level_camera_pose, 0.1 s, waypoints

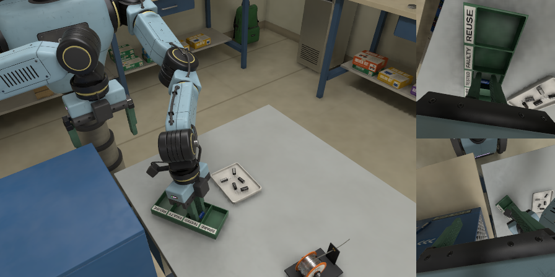R -239 453 547, 0 100 0, 83 0 55, 110. L -54 665 506, 15 99 -9, 50 1 87, 20. Camera 684, -3 64 76, 100 4 0
R440613387500600500583500555110 L487666376515599491550501587020

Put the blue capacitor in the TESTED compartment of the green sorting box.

L487666377514599491550500587017
